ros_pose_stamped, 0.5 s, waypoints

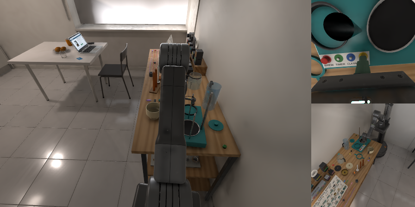R 652 -22 74, 0 0 -100, -100 -3 0, 0. Base. Camera -84 13 780, 76 12 -64, 15 -99 0
pose: {position: {x: 0.6516, y: -0.0220, z: 0.0744}, orientation: {x: -0.716, y: 0.698, z: -0.002, w: 0.001}}
gripper: {position: 0.0000}
base: {forward: 0.0000, left: 0.0000, turn_left: 0.000}

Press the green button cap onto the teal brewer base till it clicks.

pose: {position: {x: 0.4811, y: -0.0333, z: 0.1567}, orientation: {x: -0.723, y: 0.691, z: -0.003, w: 0.001}}
gripper: {position: 0.0360}
base: {forward: 0.0001, left: 0.0000, turn_left: 0.000}
